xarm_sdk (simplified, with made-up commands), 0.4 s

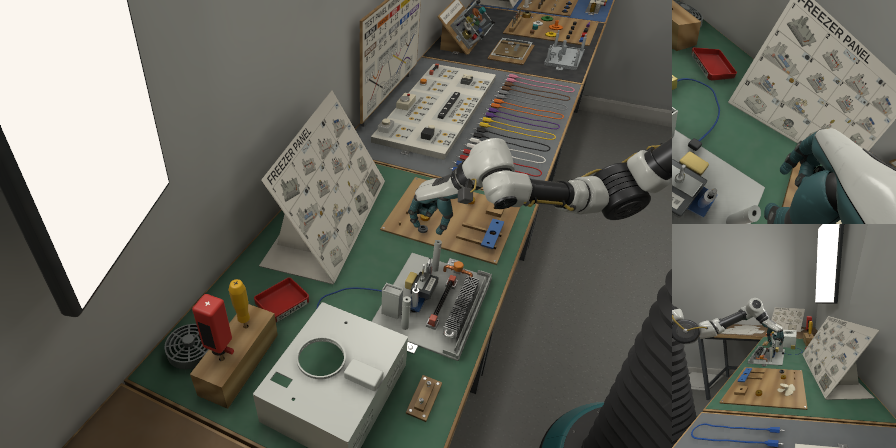R 521 -426 117, 3 0 -100, 70 -71 2, 22, tips 15 21 124, 15 73 125, 6 44 74, -10 40 66, -21 38 59. Base. Camera 994 415 927, -22 -73 -64, -95 32 -3
arm.set_servo_cartesian([521.3, -426.1, 117.0, 178.7, -1.4, 44.5])
arm.set_gripper_position(195)
arm.move_thumb(14.9, 21.0, 124.4)
arm.move_index(15.4, 72.6, 125.0)
arm.move_middle(6.1, 43.5, 74.1)
arm.move_ring(-9.5, 39.7, 66.0)
arm.move_little(-21.2, 38.4, 59.2)
base.move(0.0, 0.0, 0.0)

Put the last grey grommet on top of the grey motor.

arm.set_servo_cartesian([483.6, -518.8, 86.8, 179.8, -7.0, 44.6])
arm.set_gripper_position(196)
arm.move_thumb(15.0, 20.9, 124.4)
arm.move_index(15.3, 72.7, 125.0)
arm.move_middle(6.0, 43.5, 74.2)
arm.move_ring(-9.5, 39.7, 66.1)
arm.move_little(-20.9, 38.6, 58.9)
base.move(0.0, -0.1, 0.0)
